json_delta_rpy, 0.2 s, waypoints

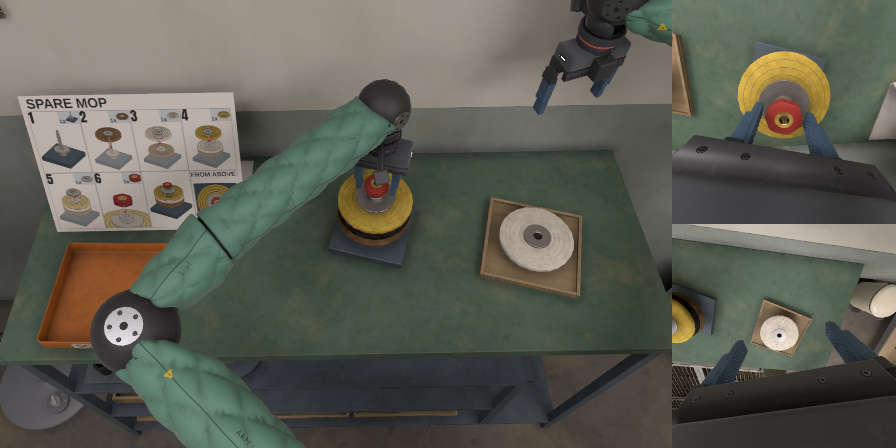R 715 -302 311, 0 0 -100, 0 -100 0, 110. L 751 49 170, 0 0 -100, 58 81 0, 56. Camera 196 329 1007, 50 -18 -85, -35 -94 -1

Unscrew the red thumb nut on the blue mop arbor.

{"right": {"position": {"x": -0.8, "y": -0.1, "z": 0.6}, "rotation": {"roll": -0.1, "pitch": -0.1, "yaw": 0.0}}, "left": {"position": {"x": -0.8, "y": 0.3, "z": 0.3}, "rotation": {"roll": -0.1, "pitch": 0.0, "yaw": 0.3}, "grip": 0.08}}
